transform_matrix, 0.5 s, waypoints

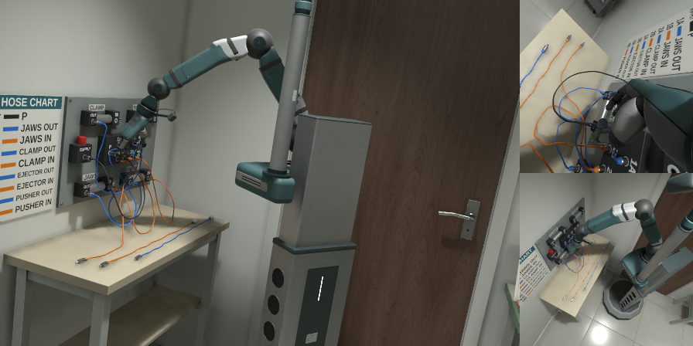R 360 468 296, 40 -26 -88, -18 92 -35, 12, tips 18 28 106, 17 66 108, 6 43 74. Base. Camera -1303 1143 602, 80 -58 -18, -56 -81 15
matrix: -0.898 -0.184 0.399 0.360 -0.302 0.918 -0.257 0.468 -0.319 -0.352 -0.880 0.296; gripper: 0.012; thumb: 0.018 0.028 0.106; index: 0.017 0.066 0.108; middle: 0.006 0.043 0.074
base: 0.000 0.000 0.000

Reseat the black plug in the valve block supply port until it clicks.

matrix: -0.607 -0.480 0.634 0.388 -0.680 0.726 -0.101 0.482 -0.412 -0.492 -0.767 0.295; index: 0.017 0.065 0.108; middle: 0.006 0.043 0.075
